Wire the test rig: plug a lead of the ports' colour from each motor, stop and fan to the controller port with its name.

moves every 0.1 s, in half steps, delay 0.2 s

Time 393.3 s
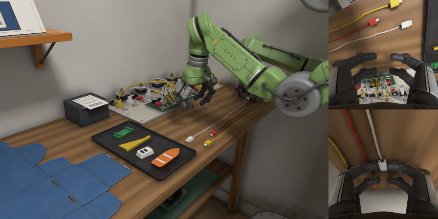C524 R597603518520595523425500566012t519486631i518514631m482513631r482487631e648553461 L523582444498599517413507452026t519521631i518479631m482479630r482521631e579552389

Rm500494500r500505500
Rm500495500r500505500
R502500498t500503500i500497499m500498498r500502498
Rt500506498i500493497m500494495r500506495
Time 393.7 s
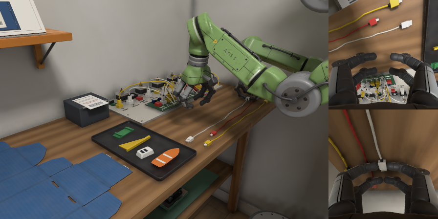C524 R597604518520595523425500566014t519484630i518515630m482507631r482493631e648553461 L523582444498599517413507452026t519521631i518479631m482479630r482521631e579552389

Rt500509497i500488495m500490493r500510493
Rt500506497i500490495m500491495r500508495
Rt500503499i500494498m500495498r500505498
Rt500502499i500495498m500497498r500503499
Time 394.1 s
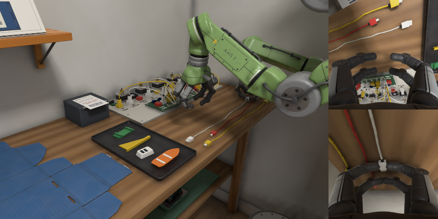C524 R597604518520595523425500566010t519487630i518513630m482506629r482494629e648553461 L523582444498599517413507452026t519521631i518479631m482479630r482521631e579552389

hold
hold
Rt500503499m500496498 Lt500498506i500504504m500508503r500492503
hold
Lt500499505i500503504m500508503r500492503
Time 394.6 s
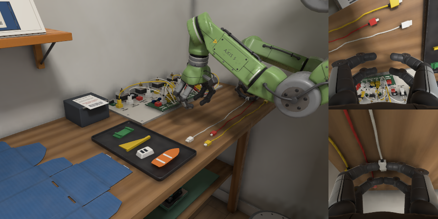C524 R597604518520595523425500566011t519486630i518513630m482506630r482494630e648553461 L523582444498599517413507452026t519521631i518479631m482479630r482521631e579552389

Lt500501503i500499505m500507503r500491503
Li500497504m500504503r500492502
Lt500501502i500495505m500501504r500496503
Li500495504m500498504r500501504
